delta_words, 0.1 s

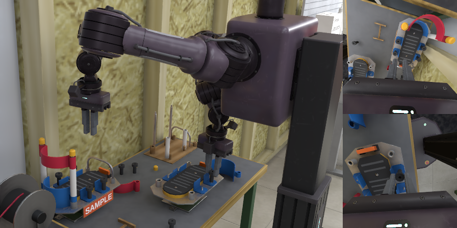R 173 652 1260, -1 100 0, 76 0 -65, 22. L -214 482 1152, 0 100 0, -92 0 39, 13. Base. Camera 760, 2 34 94, 100 -5 0

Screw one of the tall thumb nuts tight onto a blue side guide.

R right 1 down 1 cw 28 close 22 L right 0 B500500500
